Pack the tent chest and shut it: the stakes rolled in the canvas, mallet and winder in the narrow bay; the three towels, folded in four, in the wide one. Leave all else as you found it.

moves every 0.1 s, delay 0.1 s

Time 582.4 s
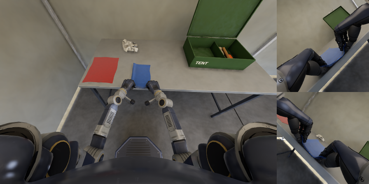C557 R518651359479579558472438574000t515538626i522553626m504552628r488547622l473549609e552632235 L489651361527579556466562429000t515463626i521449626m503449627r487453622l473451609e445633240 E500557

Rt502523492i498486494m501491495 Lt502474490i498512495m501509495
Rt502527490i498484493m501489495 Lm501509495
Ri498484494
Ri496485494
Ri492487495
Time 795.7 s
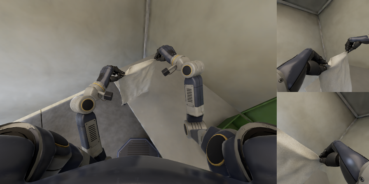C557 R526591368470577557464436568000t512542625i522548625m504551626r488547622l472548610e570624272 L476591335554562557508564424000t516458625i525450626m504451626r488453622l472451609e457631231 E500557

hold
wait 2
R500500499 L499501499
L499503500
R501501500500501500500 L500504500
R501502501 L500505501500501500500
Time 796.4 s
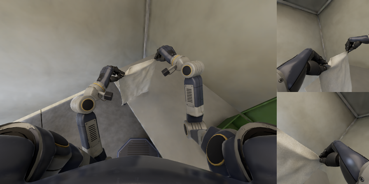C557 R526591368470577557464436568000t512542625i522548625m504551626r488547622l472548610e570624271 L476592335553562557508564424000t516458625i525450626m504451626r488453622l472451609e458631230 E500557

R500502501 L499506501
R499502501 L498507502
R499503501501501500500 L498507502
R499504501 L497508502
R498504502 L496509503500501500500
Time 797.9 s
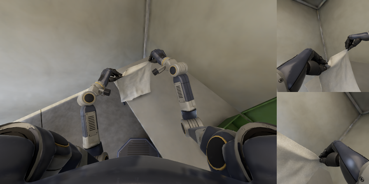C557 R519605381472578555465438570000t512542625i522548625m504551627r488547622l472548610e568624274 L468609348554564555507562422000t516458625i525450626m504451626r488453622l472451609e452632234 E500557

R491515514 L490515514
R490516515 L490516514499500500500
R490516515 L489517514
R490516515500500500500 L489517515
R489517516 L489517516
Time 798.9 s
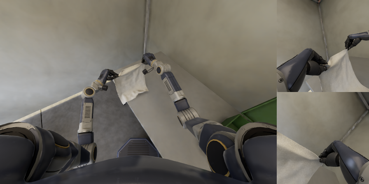C557 R507625399473580553464440571000t512542625i522548625m504551627r488547622l472548610e562618286 L456629367555565553507560420000t516458625i525450626m504451626r488453622l472451609e433632245 E500557

R490516515500500500500 L488517515499500500500e483496513
R490516514 L490516514e486495514
R491515514500500500500 L491515513
R492513512 L492514512
R493512511500500500500 L492512511
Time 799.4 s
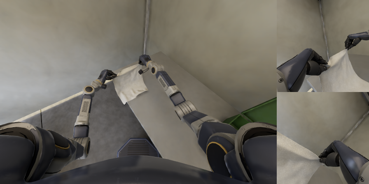C557 R502635408473580553464441572000t512542625i522548625m504551627r488547622l472548610e559612293 L451639375555565552507559419000t516458625i525450626m504451626r488453622l472451609e426629252 E500557

R493511510 L493511510
R494509508 L494510508
R494508506 L495508507
R497506505 L496506505
R500502502 L498503502
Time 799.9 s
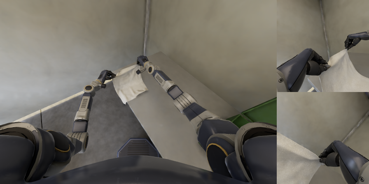C557 R498641413473580553464441572000t512542625i522548625m504551627r488547622l472548610e559604301 L447644381555565552507559419000t516458625i525450626m504451626r488453622l472451609e424628257 E500557

R501499499500500500500
hold
hold
hold
hold
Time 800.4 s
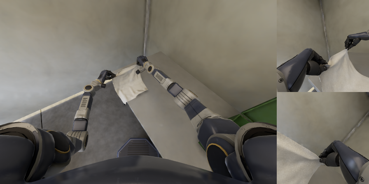C557 R498641414473581553464441572000t512542625i522548625m504551627r488547622l472548610e559603302 L447645381555565552507559419000t516458625i525450626m504451626r488453622l472451609e424628257 E500557

hold
hold
hold
hold
hold
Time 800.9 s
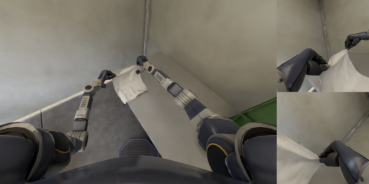C557 R498641414473581553464441572000t512542625i522548625m504551627r488547622l472548610e559603301 L447645381555565552507559419000t516458625i525450626m504451626r488453622l472451609e424628257 E500557

hold
R501499497 L501500498
R502501495 L502501496
R503503493 L503503493
R504506491 L505506490
R504508489 L506508489
R505509488 L506509488
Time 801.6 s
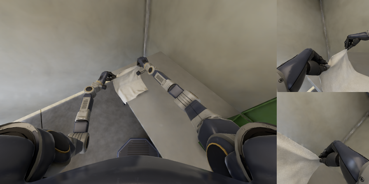C557 R499644412473581553464441572000t512542625i522548625m504551627r488547622l472548610e561606299 L448647379555565552507559419000t516458625i525450626m504451626r488453622l472451609e427629254 E500557

R506510487 L506510488
R506511486e512504494 L506511487
R507512485501500500500e518497499 L506512487501500500500
R507513484502500501500e520494501 L507513486
R508514484e517496499 L507514486501500501500
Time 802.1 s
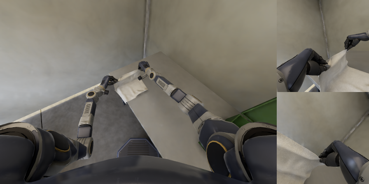C557 R502650407473580553464440571000t512542625i522548625m504551627r488547622l472548610e566607296 L451653373555565553507559420000t516458625i525450626m504451626r488453622l472451609e432631249 E500557

R508514484 L507514486502500501500
R507515483501500501500 L507514485
R508515483 L508514485501500500500
R508514483 L508513485501500500500
R508515484501500500500 L508514486501501500500
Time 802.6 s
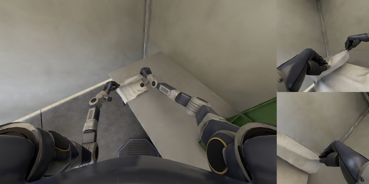C557 R506659399472578555465438570000t512542625i522548625m504551627r488547622l472548610e573608293 L455661366554564555507561421000t516458625i525450626m504451626r488453622l472451609e439632243 E500557

R508514485 L507513486501500500500
R507514486501499500500 L507513487501500500500
R507513487 L506512488
R508513488501500501500 L507512488
R507513487 L507512488501500500500
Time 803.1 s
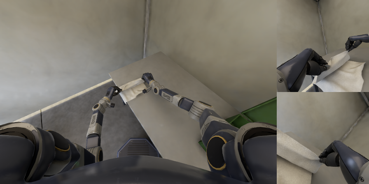C557 R511668391471577557465437569000t512542625i522548625m504551627r488547622l472548610e578611288 L459669359554563556507563423000t516458625i525450626m504451626r488453622l472451609e446633238 E500557

R507513487 L506512488
R507512488 L506511488
R506511489 L505510489
R506510490501500500500 L505510491
R504508492 L504507493501500500500
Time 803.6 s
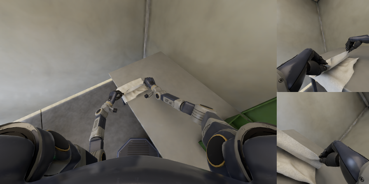C557 R514675385471577557465436569000t512542625i522548625m504551627r488547622l472548610e579613285 L463676353554562556507564423000t516458625i525450626m504451626r488453622l472451609e449633236 E500557

R503506494 L503505494
hold
R501500498
hold
hold
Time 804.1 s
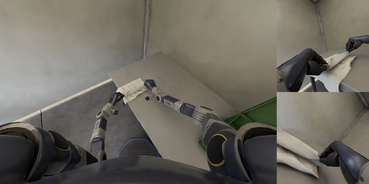C557 R515677383471576558465435568000t512542625i522548625m504551627r488547622l472548610e580613284 L464678352554562557507564424000t516458625i525450626m504451626r488453622l472451609e450632235 E500557

hold
hold
hold
R499499500 L500500499
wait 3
R501501496 L501501496501500500500
R502503494501500501500 L502503493
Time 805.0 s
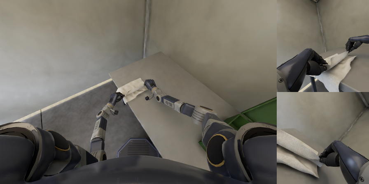C557 R515677383471576558465435568000t512542625i522548625m504551627r488547622l472548610e579613284 L464678351554562557507564424000t516458625i525450626m504451626r488453622l472451609e450632235 E500557

R503505492502500501500 L504505491502500500500
R504506492503500501500e499500501 L504505490503500500500
R503507492503500501500 L504506490503500500500
R502505492502500501500 L503505490503500500500
R502505492502500501500 L503505491
